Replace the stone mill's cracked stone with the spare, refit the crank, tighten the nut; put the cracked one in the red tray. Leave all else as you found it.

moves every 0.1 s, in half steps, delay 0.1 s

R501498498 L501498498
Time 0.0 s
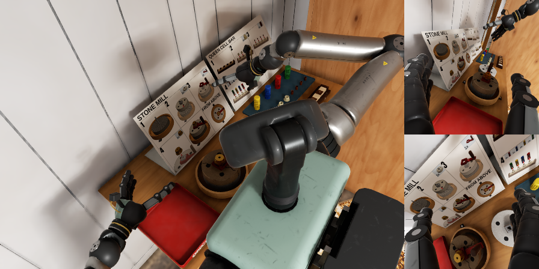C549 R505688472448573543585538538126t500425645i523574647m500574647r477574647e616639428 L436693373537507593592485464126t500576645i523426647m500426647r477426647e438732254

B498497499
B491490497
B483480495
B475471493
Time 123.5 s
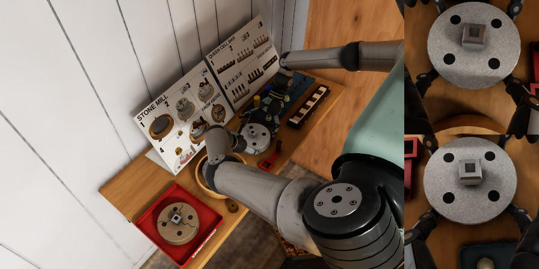C549 R531756471457579457425495566105t500439644i523603629m500562645r477603629e607660455 L514756452537579549576505435105t500561644i523399630m500439646r477398629e495660351

R484496480t500511502i500498502m500486503r500498501 L520488513t500490501i500501500m500515502r500501501
R484494480t500515502i500494505m500479503r500496504 L520486511t500484502i500503503m500523503r500503503
R484490482t500522502m500468502r500494505 L518484512t500479502i500506505m500530502r500506505
R484488482t500531500i500494505m500455499r500494505 L520482513i500506505r500506505
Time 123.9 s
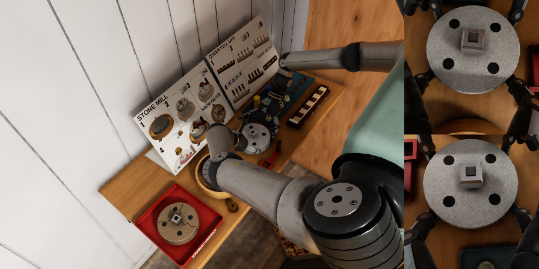C549 R531756471457580457425495566109t500437644i523601630m500565645r477601631e607660455 L515756453537580548575505434110t500563644i523401633m500436645r477398630e496659353

R482486482t500534500i500494505m500451498r500494505 L520478513i500507505r500506505
R482482480i500494505m500450497r500494505 L522474513i500506504r500506505
R484478480i500493505r500493505 L522472511i500504503r500507505
R484474478m500451498 L524468512i500505503r500507504
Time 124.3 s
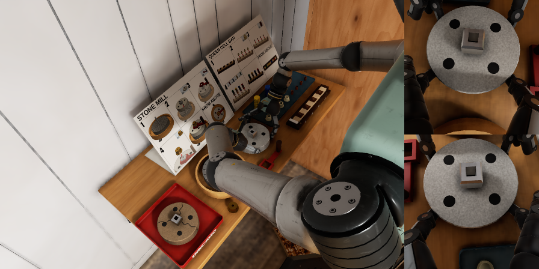C549 R530756471457580457425496566107t500439644i523594636m500564645r477595636e608660456 L514756453536580548575505434109t500563644i523409638m500437645r477405635e495659352

R484472478t500532500m500453498 L522466511i500505503r500507504
R482470480t500531500i500497502m500455499r500497502 L522464513i500502501r500507504
R482474480t500530500i500496502m500456499r500496502 L522466513i500503501r500507504
R482480480t500529500m500457499 Li500503502r500507504e507486516
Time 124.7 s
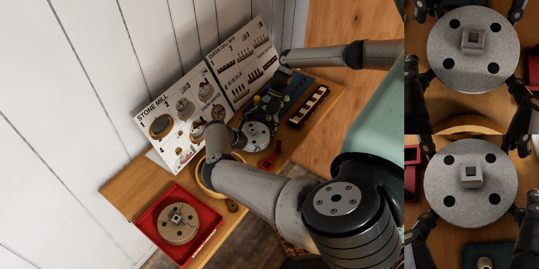C549 R531753471458580457425496566107t500439644i523589640m500564645r477589640e611659456 L514752453536580548575505434109t500563644i523414642m500437645r477413640e493658351

Rm500458499 Li500504502r500507503
Ri500496502m500458500r500497502 Li500504502
Rt500528501i500496502m500459500r500496502 Li500502501
R482484480 L522480511i500502501
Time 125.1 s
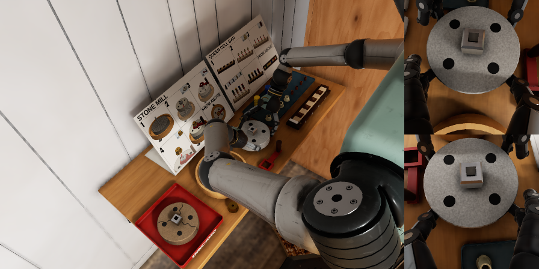C549 R531752471458580457425496566107t500439644i523585642m500564645r477585642e611659457 L514751453536580548575505434109t500563644i523418643m500437645r477422645e492656351

R484478480t500532500i500497501m500452498r500499500 L522472511
R482470478t500534499i500497501m500451497r500499500 L524462513
R482456478i500497501r500498501 L524450513
R480444477r500497501 L524440513
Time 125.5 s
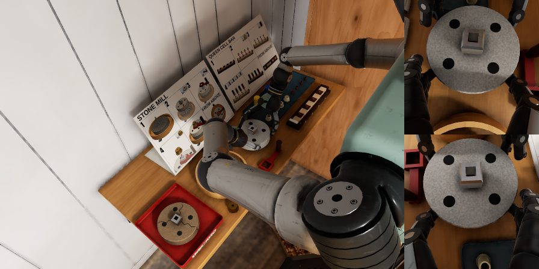C549 R531750471458580458425496566107t500438644i523580644m500564645r477581644e613658457 L514749453536580548575505434109t500563644i523419644m500437645r477422645e490656350

R480436479r500497501 L523430515
R479430477 L520424511
R472428469 L514420503
R464428459e502480511 L508422493
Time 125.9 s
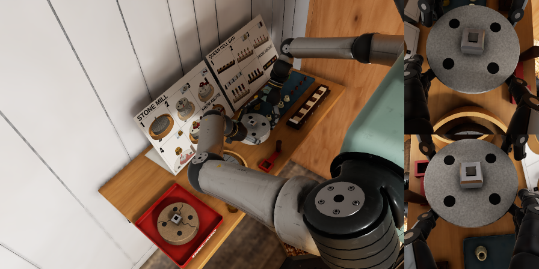C549 R530739471458580458425496566107t500439644i523578645m500564645r477578645e618655459 L514739453536580548575505434109t500563644i523419644m500436645r477422645e484652347

R456438447e495480511 L498432483
R448446439 L489442475
R445454432 L485450468e466478470
R441458432 L483452467
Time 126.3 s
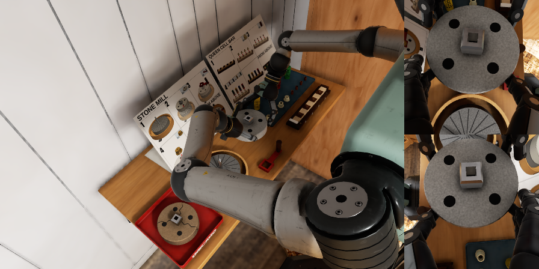C549 R525728464458580458425496566107t500439644i523578645m500564645r477578645e620651461 L509728446536580548575505435109t500562644i523419644m500436645r477422645e475648340

R442462430 L483458467
R442466430 L481464465
R442470430 L481466465
R440474427 L479472465
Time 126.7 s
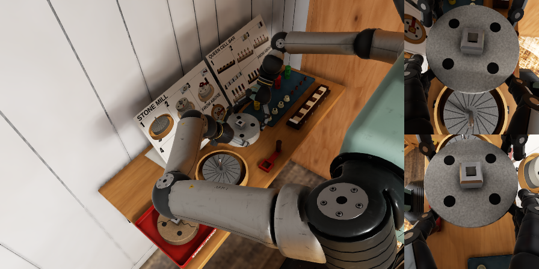C549 R517723454458580458425496566107t500439644i523578645m500564645r477578645e617653460 L501723436536580548576505435109t500562644i523419644m500436645r477422645e467645329

R440478427 L479476465
R442482428 L479480465e483488467
R444486430 L483482467
R445486433 L482484469
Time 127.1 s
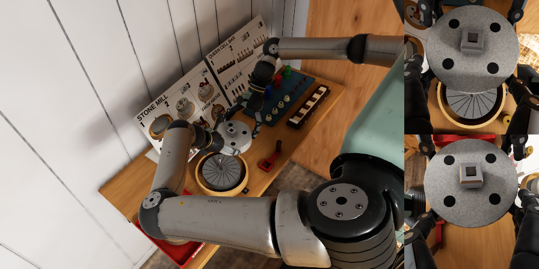C549 R508721443458580458425496566107t500439644i523578645m500564645r477578645e611656458 L492721425537580548576504435109t500562644i523419644m500436645r477422645e462643318

R447486433 L484484470
R447486433 L486484472
R450486438 L489486477
R455484445 L494486482
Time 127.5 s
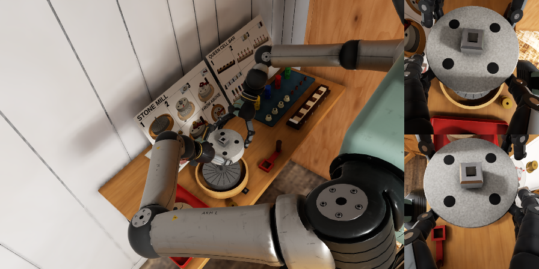C549 R500721433458580458425496566107t500439644i523578645m500564645r477578645e605659456 L484721415536580548576504435109t500562644i523419644m500436645r477422645e459641308

R463484453 L502484492
R471484463 L508484502
L516484510
hold
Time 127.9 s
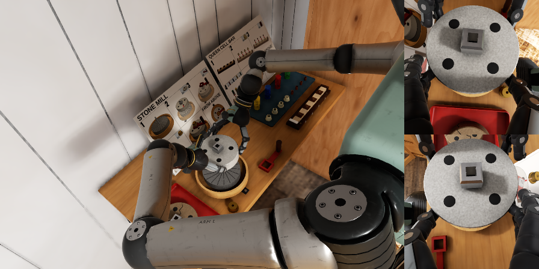C549 R495721427458580458425495566107t500439644i523578645m500564645r477578645e600660454 L479722409537580548576504435109t500562644i523419644m500436645r477422645e458641303

hold
hold
R486492480 L523492517
R488500481 L522498519
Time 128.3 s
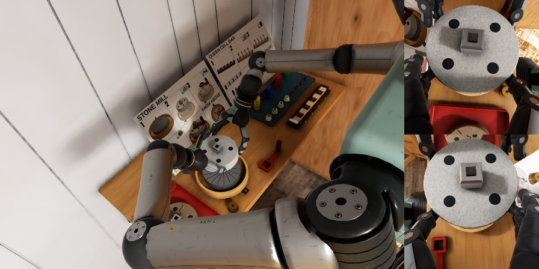C549 R495721427458580458425495566107t500439644i523578645m500564645r477578645e600660454 L479721409537580548576504435109t500562644i523419644m500436645r477422645e458641302

R488504481 L524504520
R488506481e485502495 L524504520
R486506480 L523506517
R486506480 L522504519
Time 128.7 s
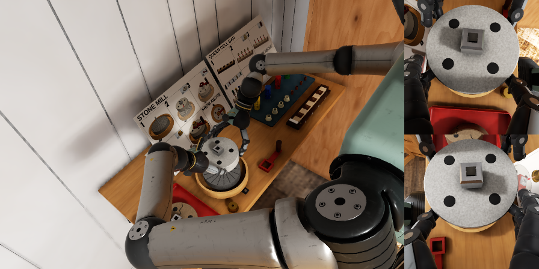C549 R496725427458580458425496566107t500439644i523578645m500564645r477578645e601661453 L479725409537580547575504435109t500562644i523419644m500436645r477422645e459643303

R484506478 L521504517
R484506478 L523504517
R486504479 L523504517
R486500480 L522500519e503500521
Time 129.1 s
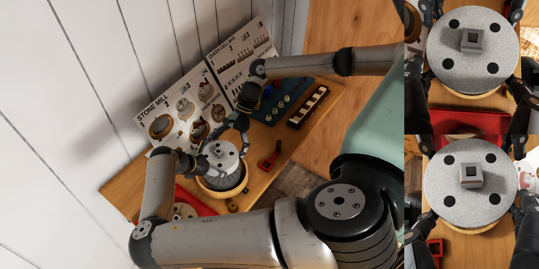C549 R496729427458580458425496566107t500439644i523578645m500564645r477578645e600662452 L479730409537580547575504435109t500562644i523419644m500436645r477422645e460645304

R484494480 L520494519e504502519
Le504502517
hold
hold
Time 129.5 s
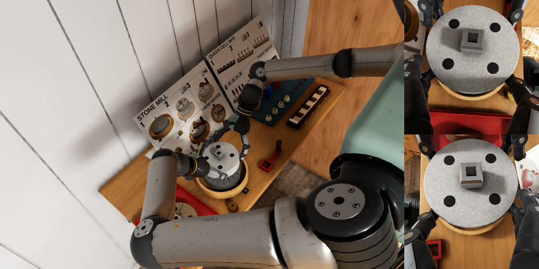C549 R496732427458580458425496566107t500439644i523578645m500564645r477578645e600663452 L479732409537580547575504435109t500562644i523419644m500436645r477422645e460645305

R484492478 L521490517
R484498478 L523496517
R484508478 L522506519
R484514480 L520514519
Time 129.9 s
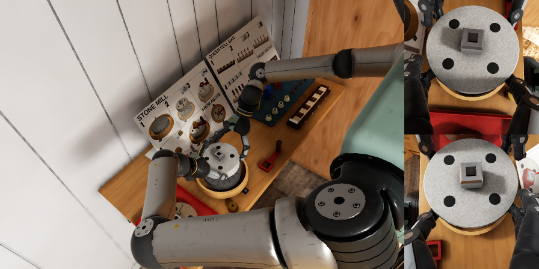C549 R496733427458580458425496566107t500439644i523578645m500564645r477578645e600663452 L479733409537580547576504435109t500562644i523419644m500436645r477422645e461645305

R484516478 L520516519
R484514478 L523514517
R484510478 L522508519
R484504478 L520504519
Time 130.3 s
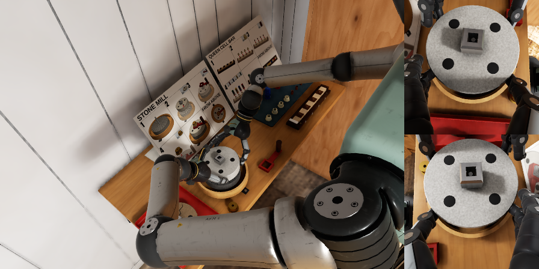C549 R496739427458580458425496566107t500439644i523578645m500564645r477578645e599665450 L479740409537580547575504435109t500562644i523419644m500436645r477422645e462649307

R484500478 L520498519
R484498478 L522498519
R484496478 L522496519
R484494478 L522494519
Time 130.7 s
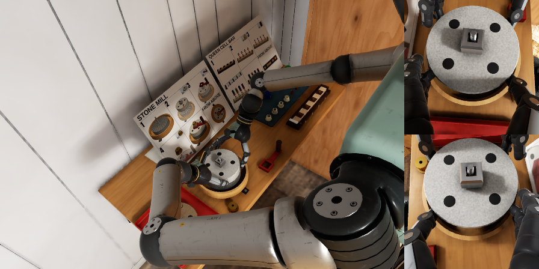C549 R496743427458580458425496566107t500439644i523578645m500564645r477578645e599666449 L479744409537580547575504434109t500562644i523419644m500436645r477422645e463650308

R484494478
hold
hold
R487494483t500517501m500474502 L515494514t500490501m500515502
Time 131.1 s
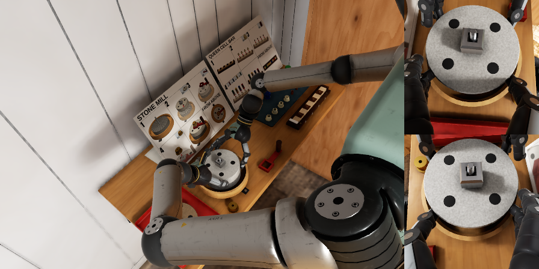C549 R496743427458580458425495566107t500439644i523578645m500564645r477578645e599666449 L479744409537580548575505434109t500562644i523419644m500436645r477422645e463651308

R494496488t500501500m500500501 L510496508t500499500m500500501
R499498494t500499500m500501500 L504496501t500501500m500499500
R504498499 L497496493
R511494507t500499500m500499500 L490494488t500501500m500500501
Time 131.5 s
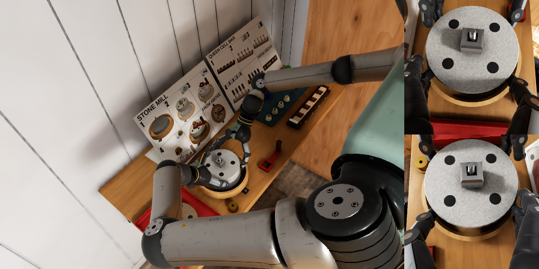C549 R496743427457579457425495566111t500437644i523578645m500567645r477578645e599667449 L479744409538579549575505434113t500564644i523419644m500434645r477422645e464651308

R516486512m500500501 L487488483t500501500i500499499m500499500r500498499
R520470519t500497500i500503499m500503500r500503499 L484470478t500504501i500490494m500497501r500489495
R522454521t500497501i500512493m500501501r500513493 L481452475t500503501i500486492m500499501r500486492e483470476
R522444521t500497501i500517490m500499501r500514492 L481442475i500487492m500500501r500483490e481464475
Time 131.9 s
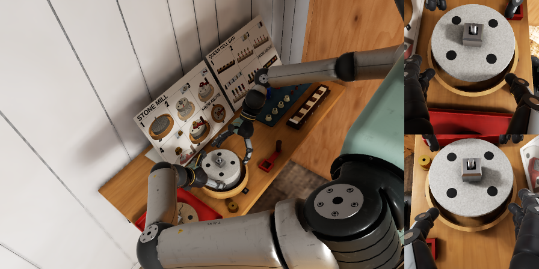C549 R499739431456579457425495566114t500436644i523580644m500567645r477579645e602665450 L476740405538579549575505434117t500566644i523415642m500432645r477417643e462649304

R519444517i500516490r500514492 L484444478i500488491m500502501r500485490
R513454513i500514491m500498501r500512492 L489456485r500488492
R509470506i500509493r500510493 L494472490i500493494
R503486503r500508494 L499486496i500495496r500497497
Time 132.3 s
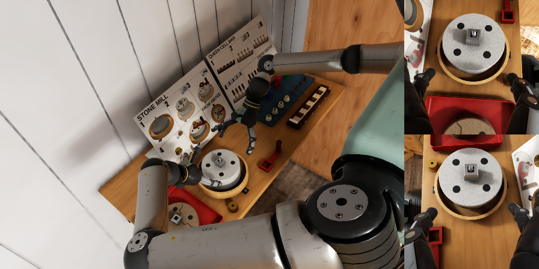C549 R503729434456579457425494566114t500433645i523598633m500566646r477596635e607661454 L473729402537579549575505434117t500568645i523401632m500433646r477399631e459643298

hold
Lr500497497
Ri500501499r500501499
Rr500502498 Lt500501500
R502496498 Lt500502500i500504503m500499500r500501500
Lt500504501i500513510m500497501r500509507
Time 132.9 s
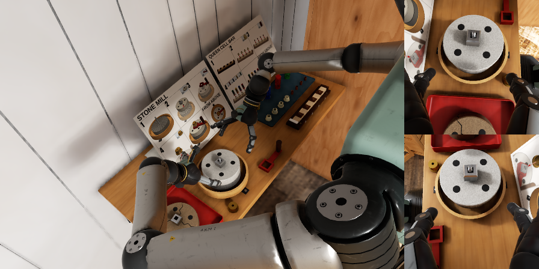C549 R503728434456579457425495566114t500434645i523602629m500566646r477601631e607661455 L472728401538579549575505434116t500567645i523397629m500433647r477400632e458642297

Lt500506500i500518512m500494500r500519512
Lt500506500i500524514m500494500r500517510
Lt500505500i500519510r500512506
Lr500503501
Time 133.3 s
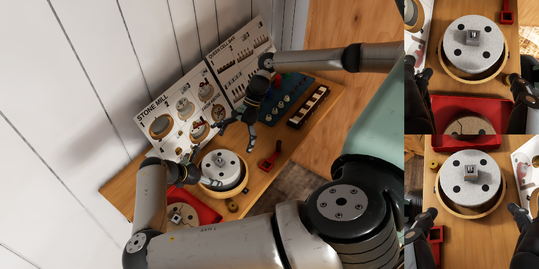C549 R503728434456579457425495566114t500434645i523603629m500566646r477601631e607661455 L472729401538579549575505434126t500573645i523414641m500428647r477418644e458642297

Lt500501500
Lr500496497
Rt500501500m500498500r500502498 Lt500498500i500502500m500502500r500502498
R507498497500504500500t500505500m500494500 L503498497500504502500t500495500i500506500m500505500r500505498
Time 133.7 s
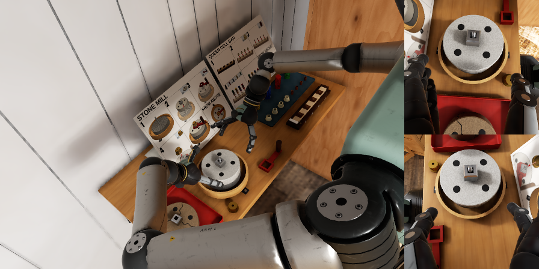C549 R503728434456579457425495566114t500434645i523603629m500566646r477601631e607661455 L472729401538579549575505434126t500576645i523426647m500426647r477426648e458642297

R515498497500510500500t500508500m500491500 L505498495501510504500t500492500i500508500m500509500r500509498
R527498500500518500500t500511500m500489500 L508496493500518508500t500490500i500510500m500510500r500508498
R535498500500526500500t500509500m500489500e557504500 L512496492499526512500t500490500i500510500m500511500r500508499
R541498499498532502500t500507500m500488500 L514498491501532515500t500492500i500511500m500511500r500509500
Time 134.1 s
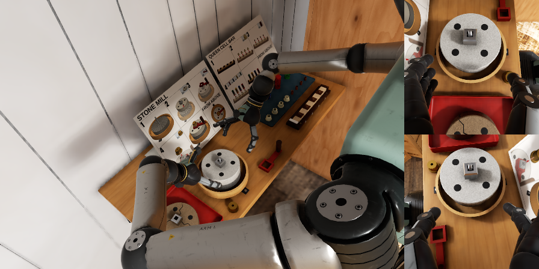C549 R505728434453579460430495571099t500440645i523603629m500557646r477600631e613662455 L473729400539580546570507429116t500568646i523434647m500435647r477435647e458641298

R546498498498534502500t500505500m500488500 L516498491501534515500t500493500i500511500m500511500r500510500
R546498498500536502500t500506500m500488500 L515498489501534515500t500494499i500511500m500511500r500511500
R546498496500536502500t500507500m500488500 L515498489501534515500t500494499i500511500m500511500r500511500
R544498495500536502500t500509500m500489500 L515500489499534514500t500493499i500511500m500511500r500511500
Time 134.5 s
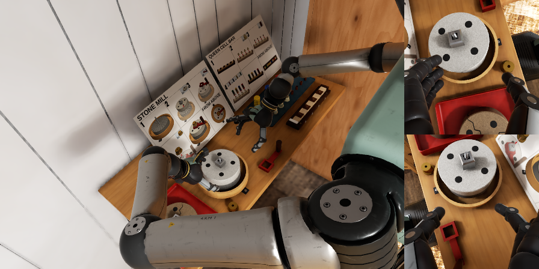C549 R514728435444578473451496587079t500447645i523603629m500544646r477600631e630662453 L476728399540584537549515414094t500559646i523447647m500448647r477446647e457638303

R544498495500534502500t500509500m500495500 L515498489498534516500t500492500i500511500m500512500r500511500e498474534
R544498497500534502500t500509500m500495500 L515498489500534516500t500491500i500511500m500512500r500511500
R544498497498536502500t500509500 L515498489501534515500t500490500i500512500m500512500r500512500
R544496495498536502500t500509500 L515500489499534514500t500490500i500511500m500510500r500512500
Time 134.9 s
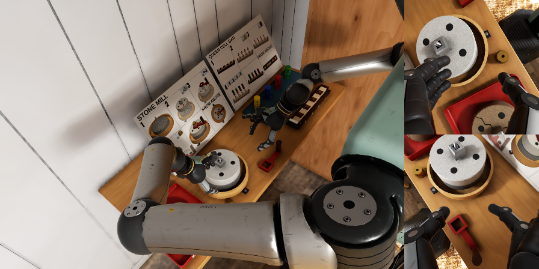C549 R524728435438578488476496597061t500456645i523603629m500535646r477600631e644661450 L479729396538589526523519404074t500552645i523460647m500461647r477459647e457633309

R544498495500536502500t500502500m500495500 L515498489499534514500t500490500i500505500m500505500r500505500
R544498495500536500500t500509499i500496504m500484497r500500499 L515498489501534515500t500490500i500505500m500504500r500505500
R544498495500536500500t500502500i500500501m500501500r500502498 L515500487501534515500t500490500
R542498495500536502500t500503500m500501500 L515500487500534516500t500489500
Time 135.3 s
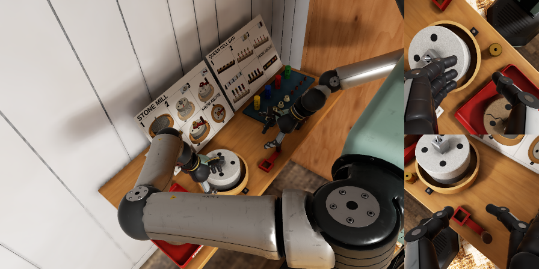C549 R533728435437577504504498600048t500462645i523602629m500529646r477600632e655658447 L482729394534592517495520402055t500541645i523469647m500469647r477468647e457629314

R542498495500534502500t500501500i500501499m500509501 L517498489500534516500t500497499i500503499m500503499r500504499
R542498495500534502500e525492487 L515498489499534514500t500499500i500500499m500500499r500501500e506478530
R542498497500536502500i500502498r500504496 L515500487499534514500t500498500
R542498497500536500500 L513500487501534515500t500496500i500501500m500501500r500501500
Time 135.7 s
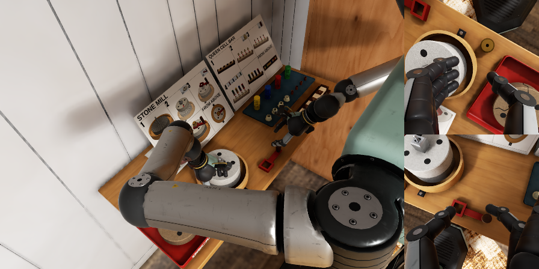C549 R543727435439577520530499595048t500465645i523601631m500531646r477599632e662656444 L485729392527596509468518407045t500534645i523472646m500472646r477472646e458626319

R542498495500536500500 L515500487501534515500t500492499i500503500m500503500r500503499
R538498494502534502500 L515498489500534516500t500498500i500500501m500500501r500499500
R533504497502530502500 L515498487500534516500t500499500i500499500r500499500
R527518500500522500500 L515498487501534515500
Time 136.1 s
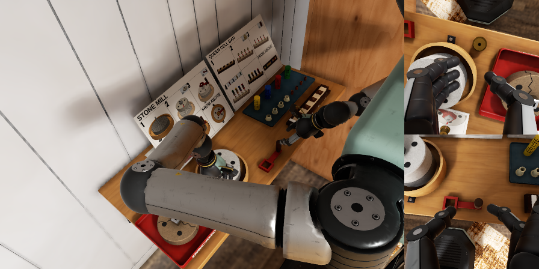C549 R552727435446577535555500584049t500465645i523601631m500533646r477599633e667658439 L488729389517599503443513419039t500530645i523473646m500473646r477473646e459622324

R514532503500516500500 L515500487499534514500m500499500
R501534504 L515502487499534514500
R498530502 L515508487501534515500e509488523
R498516500 L516522485502536511500
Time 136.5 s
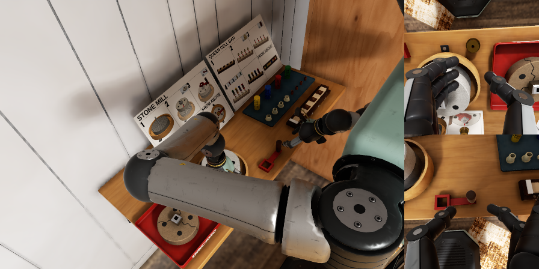C549 R555733436451577541565501576049t500465645i523601631m500533646r477599633e667664433 L491730387506600500423505437041t500530645i523471646m500471647r477471647e461620328

L518538485500536508500
L518554485501534504500
L516560485500530502500
L511548486500522500500
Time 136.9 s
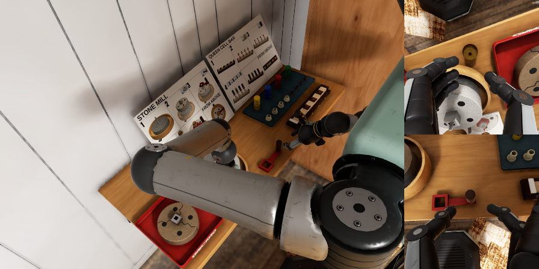C549 R555735436451577541565501576049t500465645i523601631m500533646r477599633e666665432 L494738384500600500408500460041t500530645i523471646m500471647r477471647e463622332

L506530491502514500500
L503514495
L503504497500502500500
L500498498
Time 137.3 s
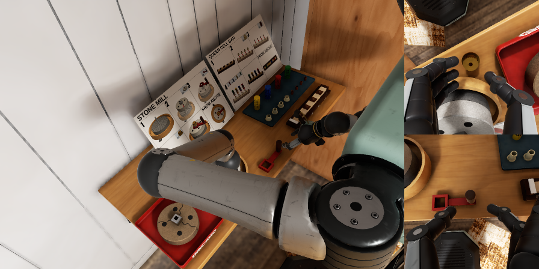C549 R555735436451577541565501576049t500465645i523601631m500533646r477599633e666665432 L496746383499600500404500471041t500530645i523471646m500471647r477471647e464627334

hold
R500502498t500502500i500502498m500499500
R493512503t500505500m500496500
R484522507
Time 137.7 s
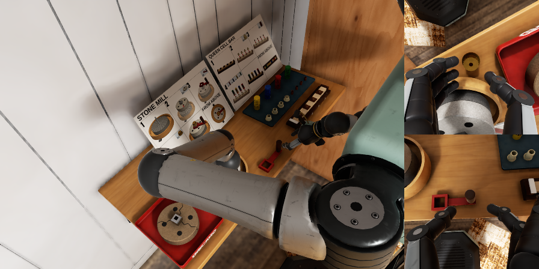C549 R555736436451577541564500576048t500466645i523601631m500532646r477599633e666665432 L496745383500600500404500471041t500530645i523471646m500471647r477471647e465627334

R476536515502500500500t500505500m500496500
R473546519t500505500m500496500e470528495
R478538516t500505500m500496500
R485522511t500505500m500496500
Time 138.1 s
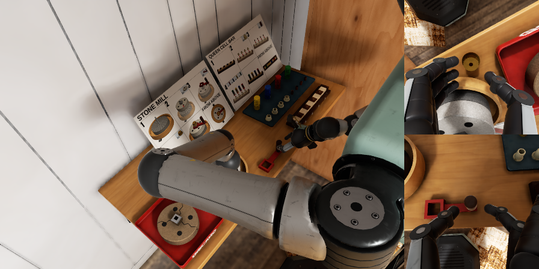C549 R550745440451576542564500576038t500471645i523600631m500528646r477599633e662670431 L496745383500600500404500471041t500530645i523471646m500471647r477471647e464627334

R493510505t500505500m500496500
Rt500505500m500496500
Rt500505500m500496500
Rt500505500m500496500
